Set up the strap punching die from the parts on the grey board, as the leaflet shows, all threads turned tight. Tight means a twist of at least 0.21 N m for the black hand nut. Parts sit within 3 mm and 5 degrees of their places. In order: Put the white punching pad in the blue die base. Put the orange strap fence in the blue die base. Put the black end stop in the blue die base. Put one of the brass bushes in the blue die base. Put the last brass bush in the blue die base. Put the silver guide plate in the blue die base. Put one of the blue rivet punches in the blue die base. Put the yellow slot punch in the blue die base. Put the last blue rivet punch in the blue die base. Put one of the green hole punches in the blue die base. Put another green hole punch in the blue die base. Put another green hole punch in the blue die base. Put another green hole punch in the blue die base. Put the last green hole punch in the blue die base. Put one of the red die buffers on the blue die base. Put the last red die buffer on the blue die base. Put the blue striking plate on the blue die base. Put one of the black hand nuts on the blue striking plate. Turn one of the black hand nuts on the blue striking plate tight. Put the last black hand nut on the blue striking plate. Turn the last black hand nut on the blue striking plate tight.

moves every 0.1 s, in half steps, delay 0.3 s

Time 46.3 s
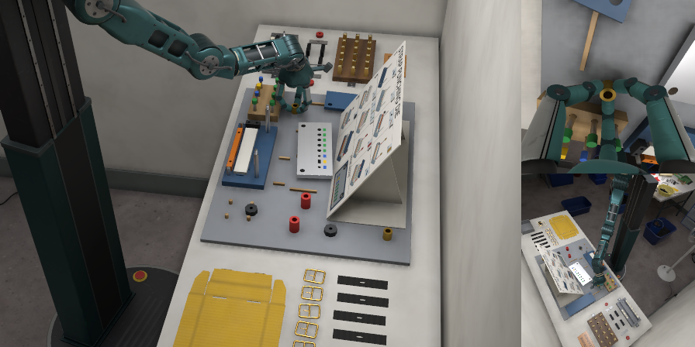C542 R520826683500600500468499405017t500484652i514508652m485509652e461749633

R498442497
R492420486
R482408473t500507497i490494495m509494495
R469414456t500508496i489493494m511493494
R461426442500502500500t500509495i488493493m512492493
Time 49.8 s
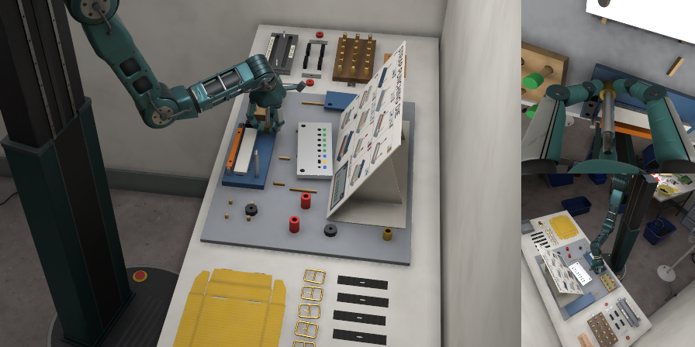C542 R500821656500600501467500406017t500484652i514508652m485508652e434769612

Rt500499500i501500500m499500500
Rt500498500i501501500m499501500
Rt500498500i502501500m498501500
Rt500498500i502501500m498501500
Rt500497500i503502500m497502500
Rt500497500
Rt500497500
Ri502501500
hold
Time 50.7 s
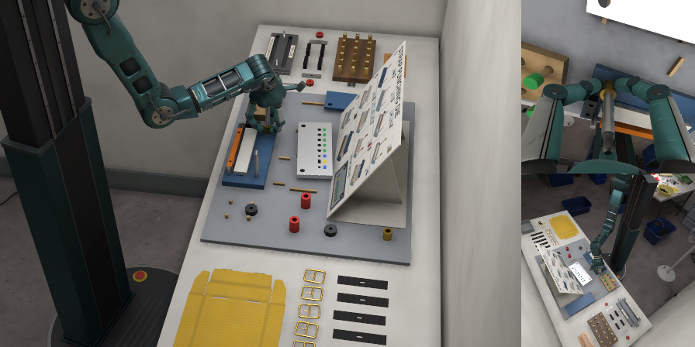C542 R500821656500600501467500406025t500480652i518510652m482511652e435769612

hold
Rm499500500
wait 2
R500470500
R500438500
R504414495500502500500
R509404486498504501500
R524410466498510501500
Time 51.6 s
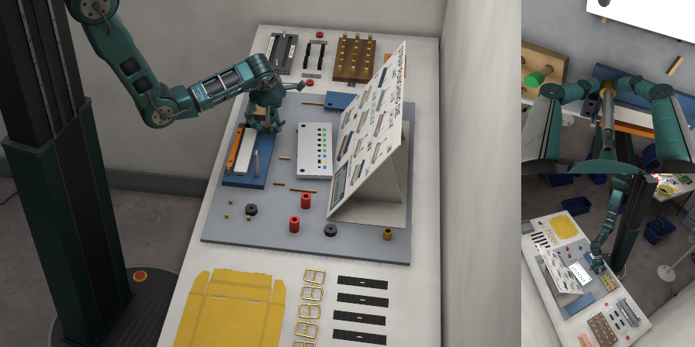C542 R500819656500600500467500406029t500477652i520512652m480512652e435769612

R540430444500518500500
R551460425500524500500
R558482415498526501500
R559494412498526501500
R560498411499528498500
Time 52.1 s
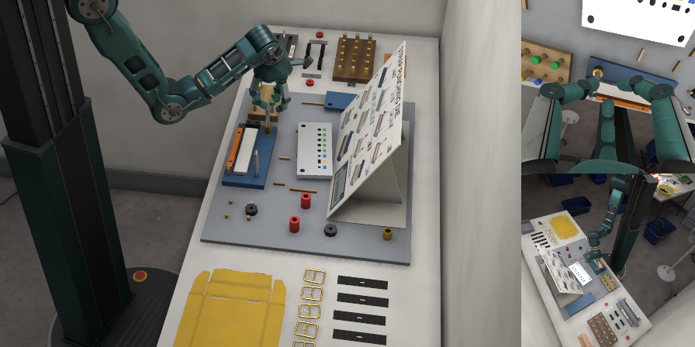C542 R505796649500600500459500409029t500477652i520512652m480512652e442767612

R560500411499528498500
R560500411499528498500
R560500414499528498500
R560500414499528498500
R560500414500526500500
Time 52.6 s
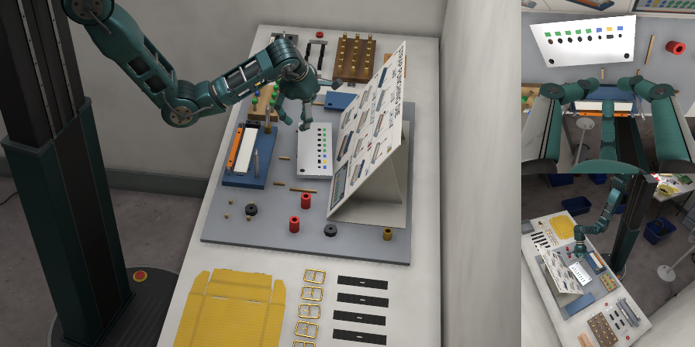C542 R521794625500600500437500422029t500477652i520512652m480512652e451763605

R555500417498524501500
R544498433497520500500
R530498454499516498500
R515500476
hold
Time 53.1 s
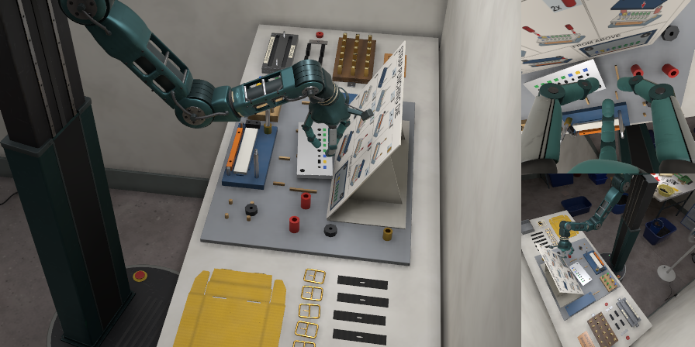C542 R538794601499600500420499441029t500477652i520512652m480512652e461756596

R498500501499500498500
hold
R501500502
hold
Re502504499
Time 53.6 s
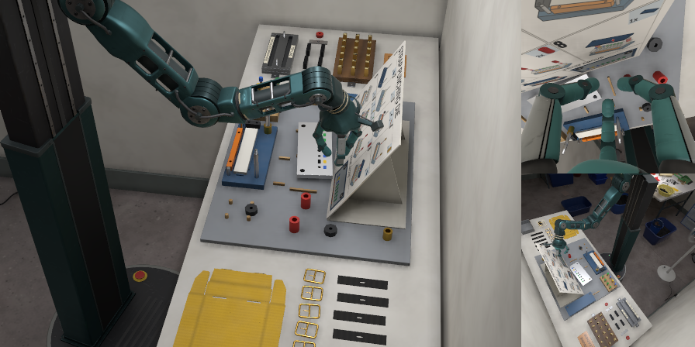C542 R542794594500600500416500446029t500477652i520512652m480512652e464754594

R500498500e503510500
Re504514499
Re506518498
Re507520500
Re509522498
